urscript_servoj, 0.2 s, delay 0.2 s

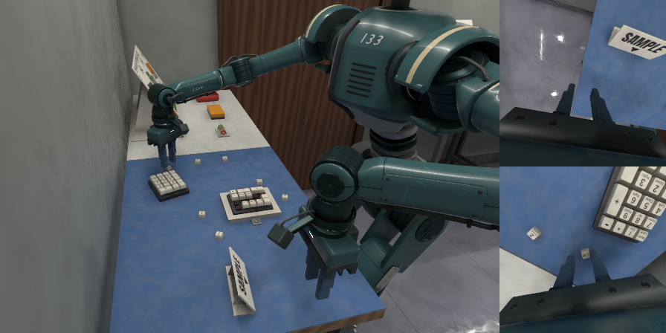R joints 59 37 -65 73 -115 87 72, 542 -265 30, 1 0 -100, 65 76 0, 30. L joints 56 84 -70 128 -101 81 44, 323 343 107, 0 0 -100, 1 -100 0, 30. Torso joints 412. Base. Camera 536 677 540, -23 -84 -50, -97 25 3
servoj([1.0247, 0.6521, -1.1360, 1.2768, -2.0086, 1.5190, 1.2507]) # right
rq_move(185) # right
servoj([0.9808, 1.4661, -1.2218, 2.2301, -1.7636, 1.4149, 0.7760]) # left
rq_move(185) # left
set_torso([0.412])
set_base([0.000, 0.000, 0.0000])

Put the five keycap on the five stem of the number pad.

servoj([1.0185, 0.6257, -1.1422, 1.2344, -2.0191, 1.4974, 1.2526]) # right
set_base([0.000, 0.000, -0.0002])
